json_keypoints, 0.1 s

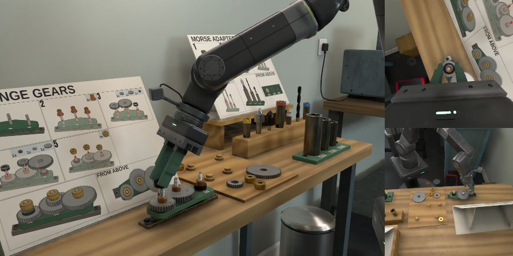R 628 219 85, 36 34 -87, 69 -72 1, 28. Camera 374 917 365, 25 -94 -23, -97 -26 0
{"arm": {"points": [584.7, 177.7, 189.3, 611.3, 235.9, 85.0, 644.6, 201.4, 85.3]}}

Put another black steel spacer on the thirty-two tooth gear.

{"arm": {"points": [583.7, 179.8, 172.1, 615.6, 233.3, 67.9, 640.1, 206.9, 68.1]}}
